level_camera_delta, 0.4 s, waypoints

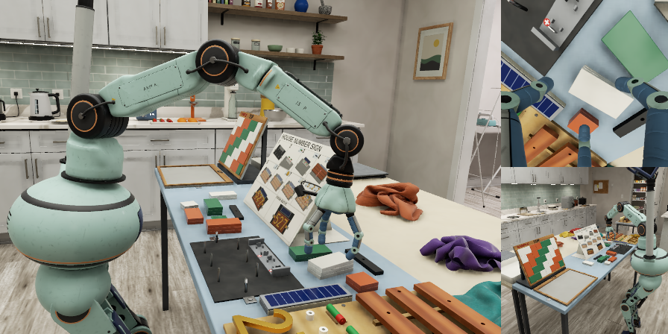R 190 362 816, -12 99 -8, 85 14 50, 92, tips 0 -54 147, 47 27 147, -47 27 147. Base. Camera 1232, 1 21 98, 100 -3 0

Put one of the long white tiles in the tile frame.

R500505502500499500495t500506500i495497500m505497500 B500500500
